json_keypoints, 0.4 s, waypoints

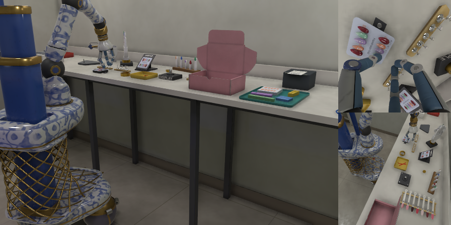R 527 -79 846, 19 -8 -98, 90 -39 20, 22, tips 0 -41 147, 7 4 147, -7 4 147. Base. Camera -1297 -922 1153, 92 24 -30, 24 -97 -1
{"arm": {"points": [504.4, -68.8, 963.1, 507.8, -70.3, 841.3, 545.8, -87.0, 849.9], "thumb": [0.0, -40.7, 147.0], "index": [7.1, 4.1, 146.8], "middle": [-7.5, 4.5, 146.5]}, "base": [0.0, 0.0, 0.000]}

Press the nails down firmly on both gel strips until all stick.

{"arm": {"points": [502.5, -72.7, 958.2, 507.5, -75.1, 836.8, 542.0, -90.2, 844.6], "thumb": [0.0, -35.6, 147.0], "index": [6.6, 4.1, 146.6], "middle": [-7.3, 4.2, 146.5]}}
